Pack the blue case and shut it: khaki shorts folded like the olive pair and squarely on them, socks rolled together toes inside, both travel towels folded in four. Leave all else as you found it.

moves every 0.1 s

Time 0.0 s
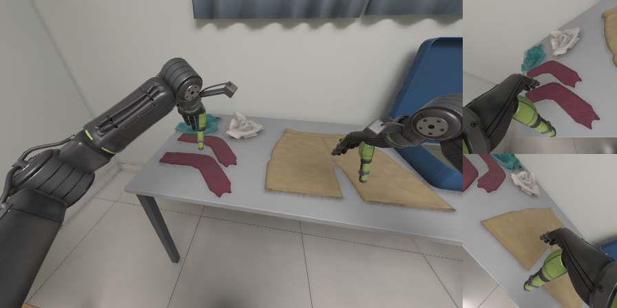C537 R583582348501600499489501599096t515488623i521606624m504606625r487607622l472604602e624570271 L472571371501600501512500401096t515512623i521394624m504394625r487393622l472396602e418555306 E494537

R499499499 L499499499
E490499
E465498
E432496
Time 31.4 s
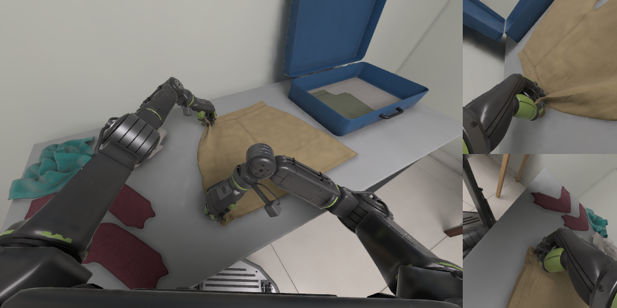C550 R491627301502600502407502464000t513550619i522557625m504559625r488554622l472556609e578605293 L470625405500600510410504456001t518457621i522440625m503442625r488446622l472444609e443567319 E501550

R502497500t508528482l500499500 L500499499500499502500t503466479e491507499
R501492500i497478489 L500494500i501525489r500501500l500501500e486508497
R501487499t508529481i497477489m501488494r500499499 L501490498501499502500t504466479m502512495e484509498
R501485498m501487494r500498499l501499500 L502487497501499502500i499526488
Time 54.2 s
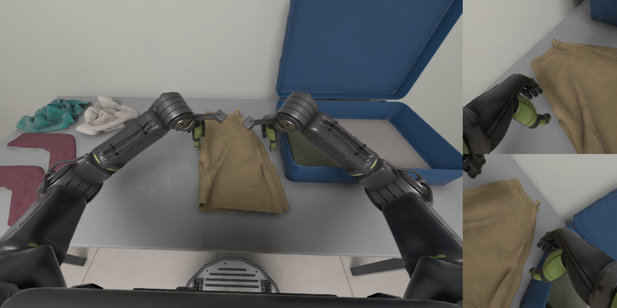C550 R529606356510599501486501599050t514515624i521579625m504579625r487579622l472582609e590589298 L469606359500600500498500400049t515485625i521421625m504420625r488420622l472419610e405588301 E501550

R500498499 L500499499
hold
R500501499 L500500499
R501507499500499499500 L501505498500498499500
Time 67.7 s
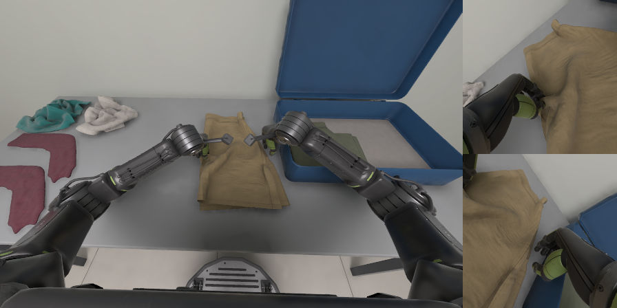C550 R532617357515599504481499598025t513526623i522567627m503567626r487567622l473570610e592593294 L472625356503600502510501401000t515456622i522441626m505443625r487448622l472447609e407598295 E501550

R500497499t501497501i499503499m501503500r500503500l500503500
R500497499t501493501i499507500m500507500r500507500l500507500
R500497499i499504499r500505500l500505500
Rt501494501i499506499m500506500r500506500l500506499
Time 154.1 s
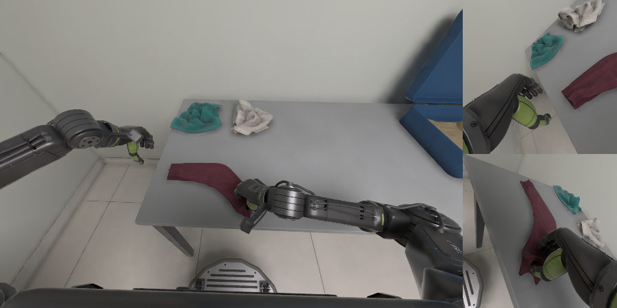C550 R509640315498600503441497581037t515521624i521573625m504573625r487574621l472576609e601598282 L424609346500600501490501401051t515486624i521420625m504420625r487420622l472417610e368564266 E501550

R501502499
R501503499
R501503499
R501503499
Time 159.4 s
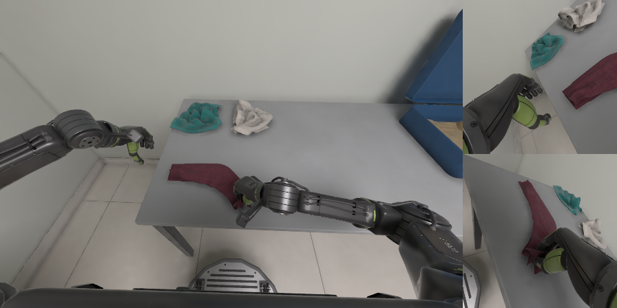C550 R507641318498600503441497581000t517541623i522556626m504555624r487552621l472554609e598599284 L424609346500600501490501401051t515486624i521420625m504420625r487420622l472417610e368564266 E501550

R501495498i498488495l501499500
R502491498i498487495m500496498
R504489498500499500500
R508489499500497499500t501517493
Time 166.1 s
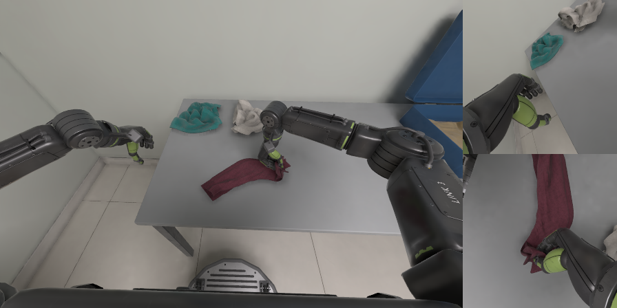C550 R542632348570569481434573518000t516542623i521557626m504555624r487551621l473553609e584568309 L424609346500600501490501401051t515486624i521420625m504420625r487420622l472417610e368564266 E501550

R491504501496500488500
R492505502497500488500
R492506502498500488500
R493505501498499490500
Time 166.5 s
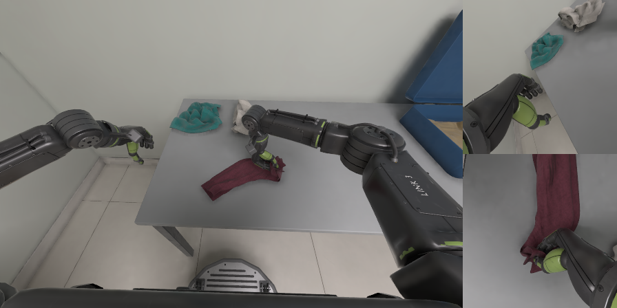C550 R539633349580555479447583515000t516542623i521557626m504554624r487551621l473553609e571569314 L424609346500600501490501401051t515486624i521420625m504420625r487420622l472417610e368564265 E501550

R496504500498499493500
R499502500499500497500
R501500499
hold
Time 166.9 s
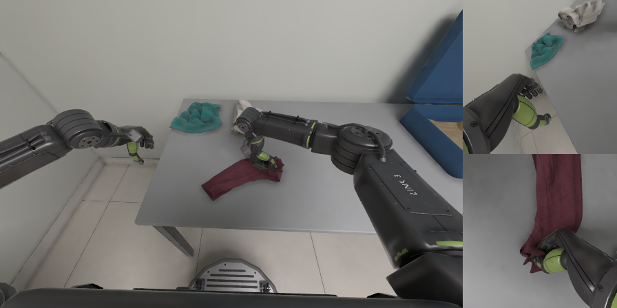C550 R538634349584550478452587513000t516542623i521557626m504554624r487551621l473553609e566570314 L424609345500600501490501401051t515486624i521420625m504420625r487420622l472417610e368564265 E501550

hold
R498499500
R495499501
R492499501
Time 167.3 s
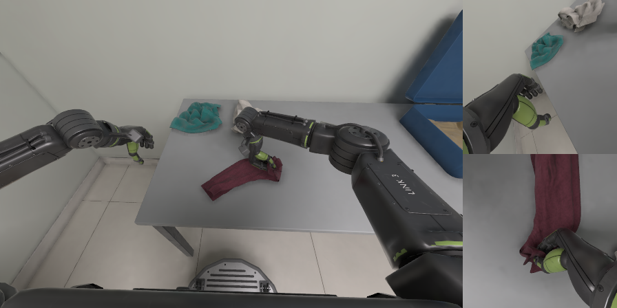C550 R537634350584550478452587513000t516542623i521557626m504554624r487551621l473553609e565570315 L424609346500600501489501401051t515486624i521420625m504420625r487420622l472417610e368564266 E501550

R491499501
R491499501
R494499501
R497499501t500512495i500490496m500498499r500501500l500501500
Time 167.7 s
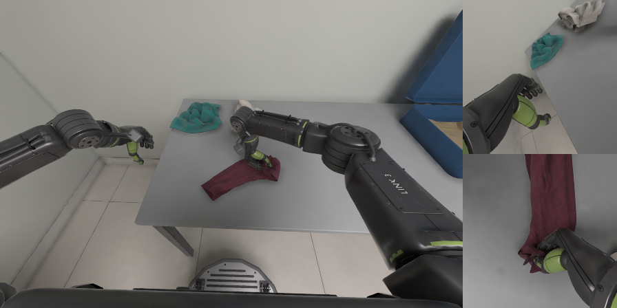C550 R533634351584550478452587513000t516542623i521557626m504554624r487551621l473553609e561570315 L424609346500600501490501401051t515486624i521420625m504420625r487420622l472417610e369564265 E501550

Rt499502499i500496498m500501500r500505500l499505500
R501499499t499495501i500501499m500503501r500507500l499507500
Rt499491502i500503500m500505502r500508500l501506500
R502498499t499491501i500504500m500505501l500505500
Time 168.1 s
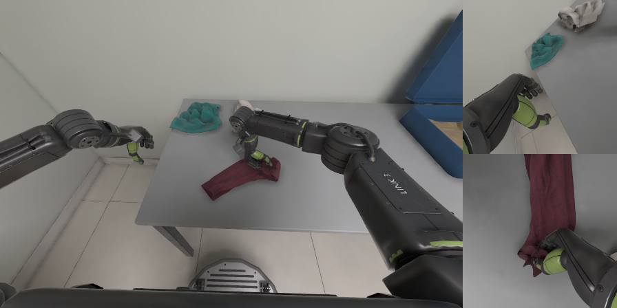C550 R533634351584550478452587513008t515536624i521558625m504558625r487559621l473560609e561570315 L424609346500600501490501401051t515486624i521420625m504420625r487420622l472417610e368564266 E501550

R502497499i500505500m500505500r500505500l500505500
R503497499i500503500m500503500l500504500
R503497498t500497500i500503500m500503500r500504500l500505500
R502497498m500502500
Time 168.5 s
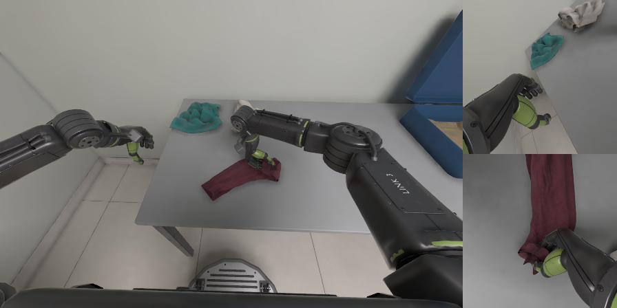C550 R534633350584550478452587513017t515531624i521563625m504563625r487564621l472566609e562570315 L424609346500600501490501401051t515486624i521420625m504420625r487420622l472417610e368564265 E501550

R502496499t500496500i500504500m500504500r500504500l500504500
R502496499
R502496499t500497500i500503500m500503500r500503500l500503500
R501496499
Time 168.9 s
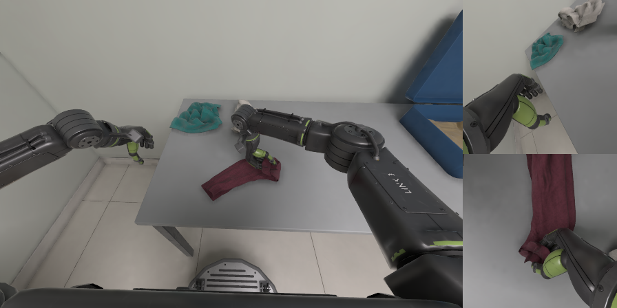C550 R534632350584550478452587513024t515527624i521567625m504567625r487568621l472569609e562570315 L424609346500600501490501401051t515486624i521420625m504420625r487420622l472417610e368564266 E501550

R499496499
R495495500
R491494502
R488493503
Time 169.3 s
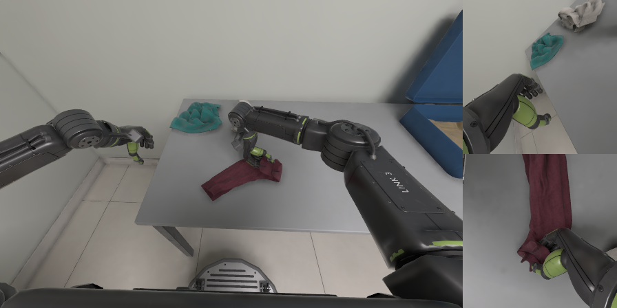C550 R531630351584550478452587513025t515527624i521567625m504567625r487568621l472570609e560569316 L424609346500600501490501401051t515486624i521420625m504420625r487420622l472417610e368564266 E501550

R487492503
R488491502
R490491502
R491489501e488492502
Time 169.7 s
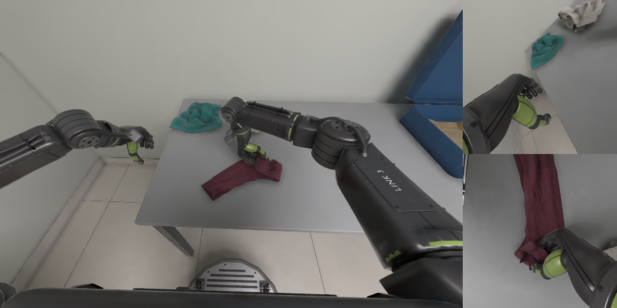C550 R526627353584550478452587513025t515527624i521567625m504567625r487568621l472570609e555567316 L424609345500600500490501401051t515486624i521420625m504420625r487420622l472417610e369564266 E501550

R493487501
R493485501
R494485501
R496487501
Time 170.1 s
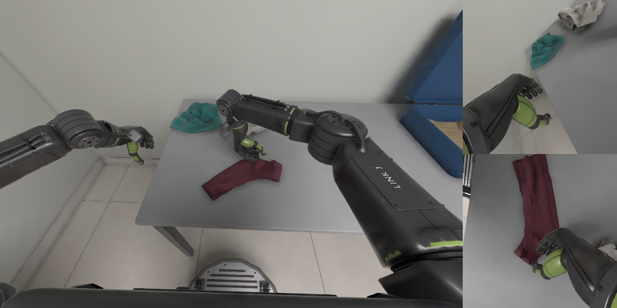C550 R523621354584550478452587513025t515527624i521567625m504567625r487568621l472570609e551564317 L424609345500600501490501401051t515486624i521420625m504420625r487420622l472417610e369564266 E501550

R498490500
hold
hold
hold
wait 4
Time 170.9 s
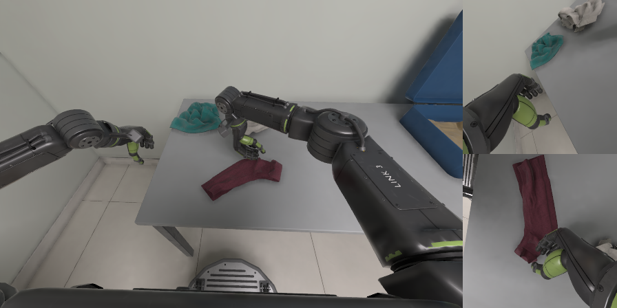C550 R522620354584550478452587513025t515527624i521567625m504567625r487568621l472570609e551563317 L424609346500600501490501401051t515486624i521420625m504420625r487420622l472417610e369564266 E501550

R503497498501500503500t500498500i500502500m500502500r500502500l500502500
R506496497502500507500t500494500i500506500m500506500r500505500l500506500
R509494497503500511500
R510494497503500513500t500494500i500505500m500505500r500505500l500505500
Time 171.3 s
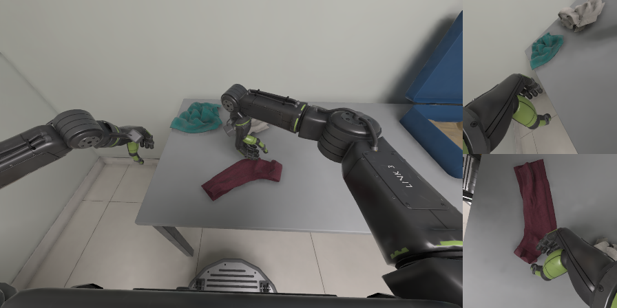C550 R523619353580556479446583514033t515523624i521571625m504571625r487571621l472574610e559563317 L425609345500600500490501401051t515486624i521420625m504420625r487420622l472417610e369564266 E501550

R510494497504501515500t500495500i500505500m500505500r500505500l500504500
R510495496504501515500t500494500i500505500m500505500r500506500l500505500
R510495496504500515500t501494500i500506500m500506500r500506500l500506500
R509496496504500515500t501495500i500505500r500505500
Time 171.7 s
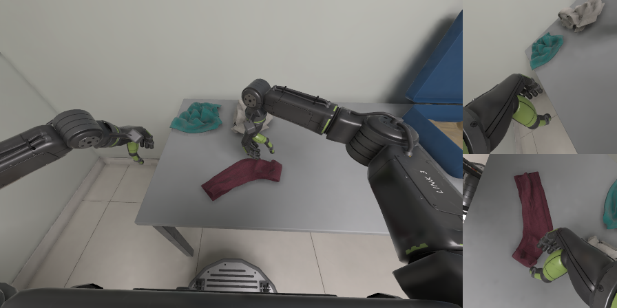C550 R527618352564575483427566520048t515516624i521578625m504579625r487579621l472581610e574564314 L424609346500600501490501401051t515486624i521420625m504420625r487420622l472417610e368564265 E501550

R509497497504500515500t500494500i500506500m500506500r500506500l500506500e532502488
R509498497504500515500t500495500
R509498497504500515500t500492500i500507500m500507500r500507500l500506499
R508501496503500515500t500495500i500504500m500504500r500504500l501503499
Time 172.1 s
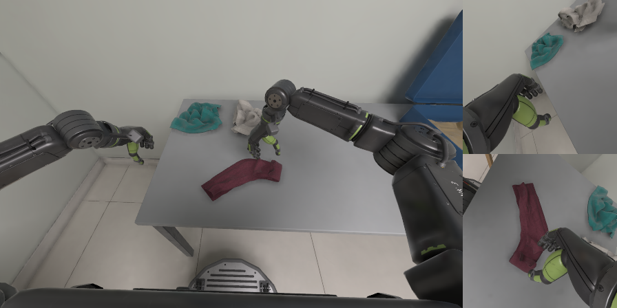C550 R530618352545588488415547523062t515509624i521585625m504585625r487586621l472588609e588566308 L424609346500600501490501401051t515486624i521420625m504420625r487420622l472417610e368564265 E501550

R508503496503500515500t500492500i500508500m500508500r500508500l501506498
R508504497504500515500t500496500i500504500m500505500r501504500l500504499
R508506497504501515500t500491500i500509500m500509500r501508500l500507497
R508509497504501515500t500495500i500505500m500505500r500505500l500504498
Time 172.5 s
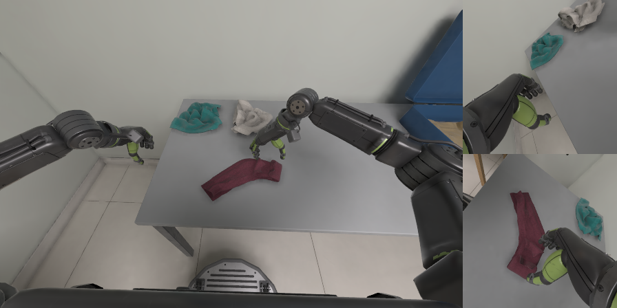C550 R531620351527596493407528525075t515502624i521592625m504592625r488592621l472594607e598571300 L424609346500600501490501401051t515486624i521420625m504420625r487420622l472417610e368564265 E501550

R507511496504500515500t500491500i500509500m500509500r500509500l500507497
R506511497504500514500t500495500i500505500m500505500r500506500
R505509497503500512500t500494499i500505499m500506500r500506500l499507497
R504507498503500509500
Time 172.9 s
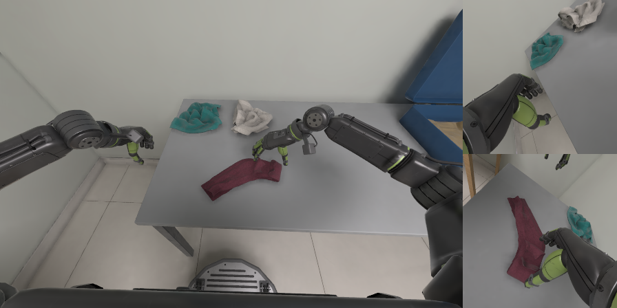C550 R533625350504600498404504526095t515492624i521602625m504602625r488603622l472601604e606577292 L424609346500600501490501401051t515486624i521420625m504420625r487420622l472417610e368564266 E501550

Rr500502500
Rl500501499
hold
R501499499
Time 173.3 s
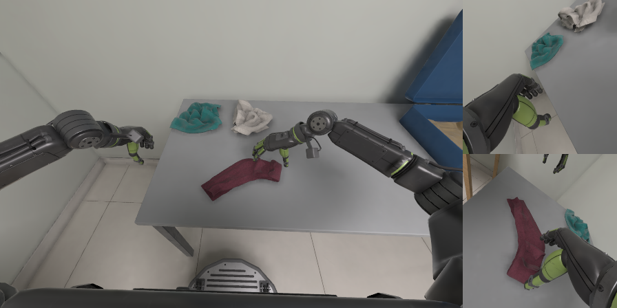C550 R534626350500600500403500526096t515490624i521604625m504604625r488605622l472602603e607579290 L424609346500600501490501401051t515486624i521420625m504420625r487420622l472417610e368564266 E501550

Rm500501500r500501500l500499501
R501502499500500501500
R501504499500500502500l500501500
R502505499t500499500i500501500m500501500
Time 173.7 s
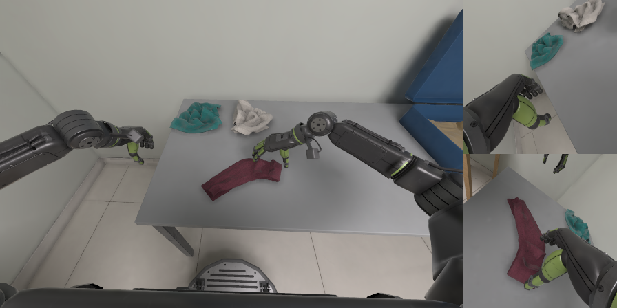C550 R534627350499600500403499526096t515490624i521604625m504605626r487606622l472602603e607579290 L424609346500600501490501401051t515486624i521420625m504420625r487420622l472417610e368564266 E501550

R502505499501500502500
R501505499
R501504499501500502500
R500504499
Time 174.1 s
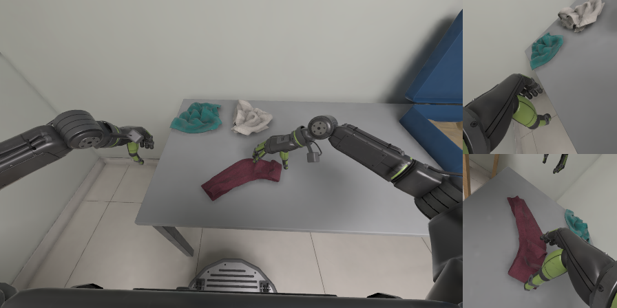C550 R534630350496600501403496526096t515489623i521605625m504605626r487606622l472603603e607581288 L424609346500600501490501401051t515486624i521420625m504420625r487420622l472417610e368564266 E501550

R501505499500500502500t500499500i500501500m500501500r500501500l500502499
R501505499
R501505499501500502500r500501500
R501505499
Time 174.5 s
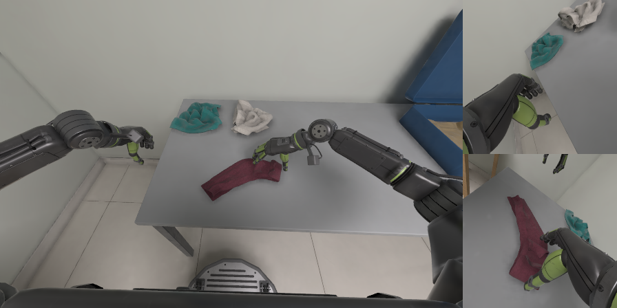C550 R534632350494600501404494526096t515488623i521604625m504606626r487607622l472604602e608582287 L424609346500600501490501401051t515486624i521420625m504420625r487420622l472417610e368564266 E501550

R501505498500500501500
R501504499500501502500
R500505500
R501505499
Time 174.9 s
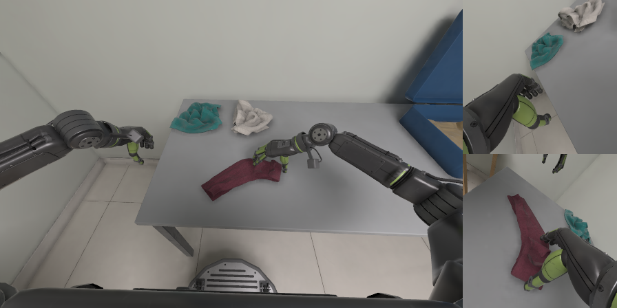C550 R534634350492600502404492527096t515488623i521604625m504606626r487607622l472604602e608584286 L424609346500600501490501401051t515486624i521420625m504420625r487420622l472417610e368564266 E501550

R500505499
R500505499
R500504499
R501504499
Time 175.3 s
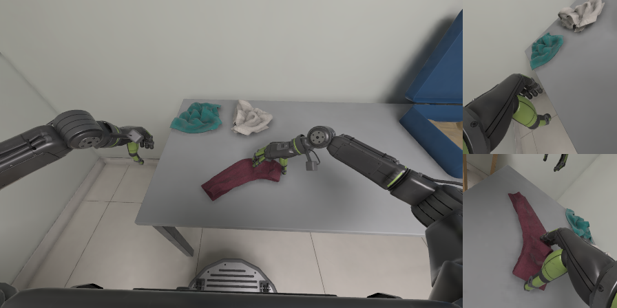C550 R534637350492600502404492527096t515488623i521604625m504606626r487607622l472604602e607585286 L424609346500600501490501401051t515486624i521420625m504420625r487420622l472417610e368564266 E501550

R501505499
R500505499
R500504499
hold
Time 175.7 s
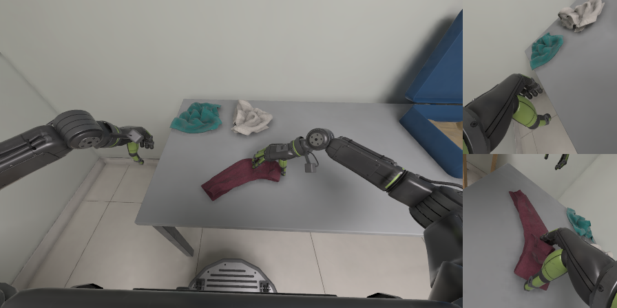C550 R534640350492600502404492526096t515488623i521604625m504606626r487607622l472604602e607586286 L424609346500600501490501401051t515486624i521420625m504420625r487420622l472417610e368564266 E501550

hold
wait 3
R500498500
hold
hold
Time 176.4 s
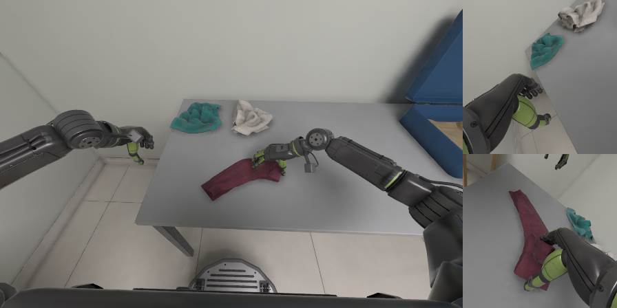C550 R534640350492600502404492526096t515488623i521604625m504606626r487607622l472604602e607586286 L424609346500600501490501401051t515486624i521420625m504420625r487420622l472417610e368564266 E501550

hold
R501499499t500501501i500501500m500499500r500499500l500499500
R502499499t500505501i500499500m500500499r500495500l500497502
R503499498501499501500t500503501i500498501m500497500r500496500l500498501
R503500498t500505501i500496501m500495500r500496500l500498501
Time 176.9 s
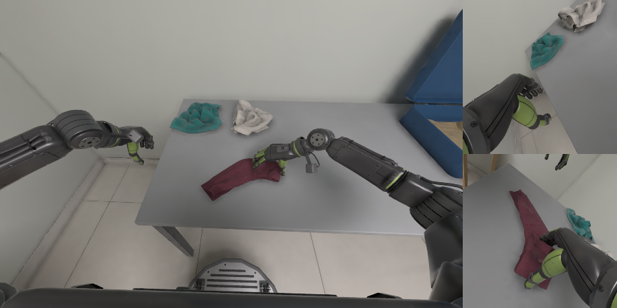C550 R535640350491600502404491526096t515491624i521603625m504605625r488603622l472602603e607586285 L424609346500600501490501401051t515486624i521420625m504420625r487420622l472417610e368564266 E501550

R503500498t500503501m500499500r500495500l500496502
R503499499t500507501i500495501m500499500r500495500l500498501
R503498499500500501500t500501500i499500500r500496500l500499501
R503499498t500504501i500499500m500497500e503497499
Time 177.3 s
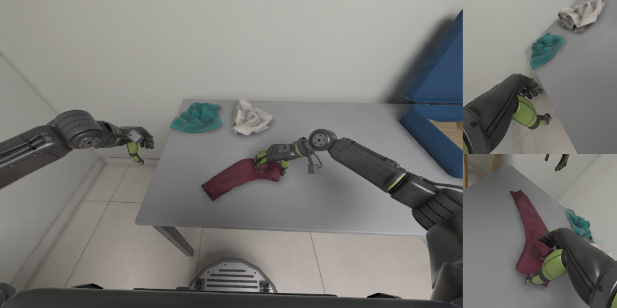C550 R536640349490599502404490526089t515497625i521600626m504602625r488597622l473597606e608586285 L424609346500600501490501401051t515486624i521420625m504420625r487420622l472417610e368564266 E501550

R503499498501500501500t500501499i500497499m500495500r500498500
R503499499t500502499m500495500r500496500l500498501
R503499498t500501499i500497500m500495500
R503499498500500501500t500503500i500495500m500495500r500495500l500498501
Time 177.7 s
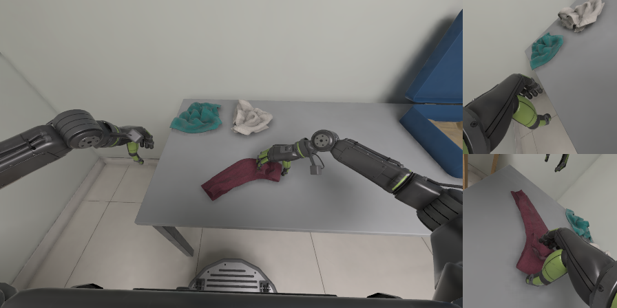C550 R537639349490599503404489525082t515499624i521596625m504597625r488594622l473595607e609585284 L424609346500600501490501401051t515486624i521420625m504420625r487420622l472417610e368564266 E501550

R503499499t500505500i500495500m500495500l500497501
R503499499500500501500i500496500m500495500r500495500l500496502
R503499499501500502500t500504500i500496500m500495500
R503499498t500504500i500495500m500495500r500495500l500495501
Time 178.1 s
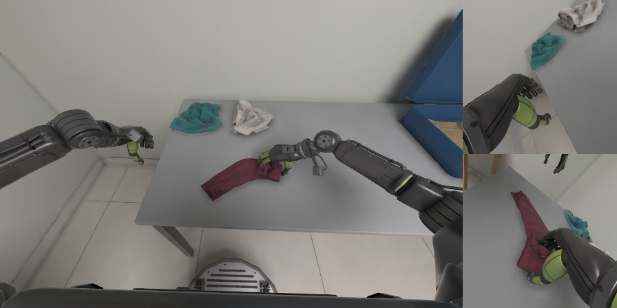C550 R538639349488599503404487525071t515504624i521590625m504590625r488588621l473591609e610585283 L424609346500600501490501401051t515486624i521420625m504420625r487420622l472417610e368564266 E501550

R503499498t500504500i500495500m500495500r500497500
R502499498500500501500t500504500i500495500m500495500r500495500l500498500
R503499499500500502500t500504500i500496500m500495500r500497500l499501499
R503499499501500502500t500504500i500495500m500495500r500495500l499502499
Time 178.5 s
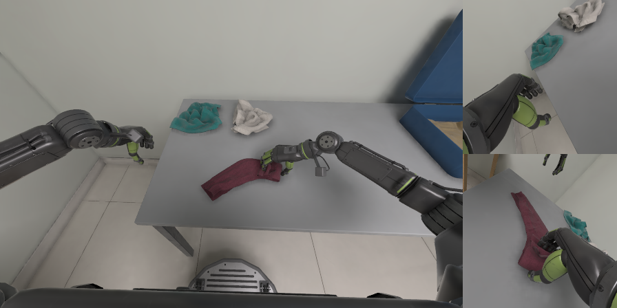C550 R539639348485599504404485525058t515509624i521583625m504583625r488583622l473583611e610586282 L424609346500600501490501401051t515486624i521420625m504420625r487420622l472417610e368564266 E501550

R503499499501500502500t500504500i500496500m500495500l499503498
R503499498501500502500t500504500i500495500m500495500r500495500l499497498
R503499498500500502500t500504500m500496500l499507498
R502499498500500502500t500504500i500496500m500495500r500496500l499508498
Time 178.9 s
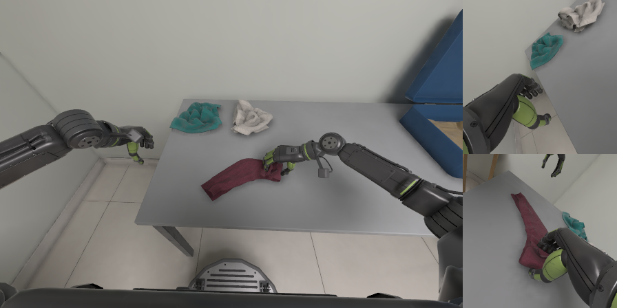C550 R540639348482598505405482525048t515514624i521577625m504577625r488577622l472586610e611586280 L424609346500600501490501401051t515486624i521420625m504420625r487420622l472417610e368564266 E501550

R502499499501500502500t500504500m500497500
R502499499501500502500t500504500i500496500m500496500r500496500
R502499499501500503500t500504500
R502499499501500503500t500502500i500499500m500499500r500494500
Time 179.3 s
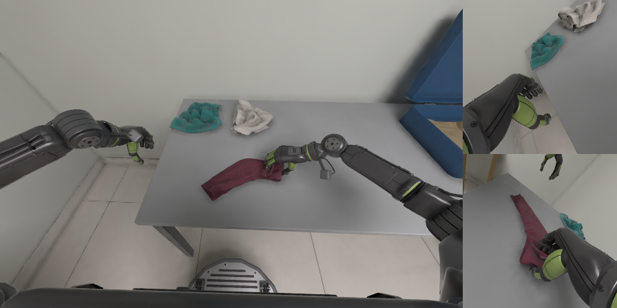C550 R540639348479598506406478525039t515519624i521573625m504573625r488573622l472590609e612587279 L424609346500600501490501401051t515486624i521420625m504420625r487420622l472417610e368564266 E501550

R503500499501500503500t500506499i500497499m500498499r500494500
Rt500504500i500496500m500496500r500497500l501490500
R502499498500500502500t500504500l501489500
R502498498501500503500t500503500i500496500m500496500r500499500l500490499
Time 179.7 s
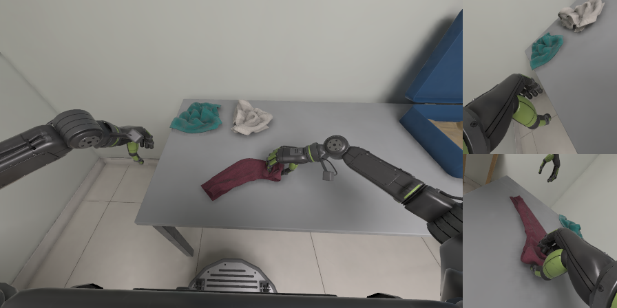C550 R541639348475597507407475525031t515523624i521570625m504569625r488569622l473580609e612587277 L424609346500600501490501401051t515486624i521420625m504420625r487420622l472417610e368564266 E501550

R502499499501500503500t500499500i501500500m499500500r500497500l499488500
R502499499501500503500t500504500i500498500m500499500r500495500l500487500
R502500499501500504500t500503500i500497500m500498500r500499500l500496500
R502499499501500504500t500504500i500496500m500496500r500499500l500497500
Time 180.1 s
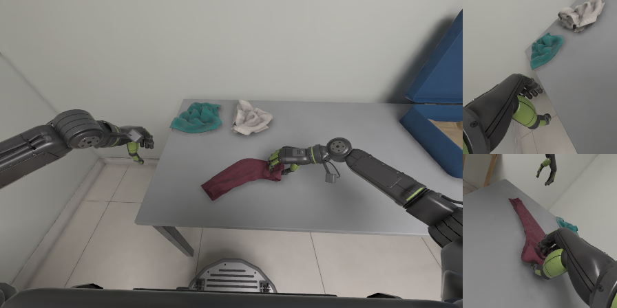C550 R542639348470595508408469524026t515526624i521567625m504567625r488565622l472569609e613589276 L424609346500600501490501401051t515486624i521420625m504420625r487420622l472417610e368564266 E501550

R501499499501500504500t500501500i500499500m500499500r500497500l500496500
R501499498501500503500t500506499i500497500m500499500r500496500l500495500
R501499499501500503500t500501500i500499500r500496500l500496500
R501499499t500505499i500497499m500498500
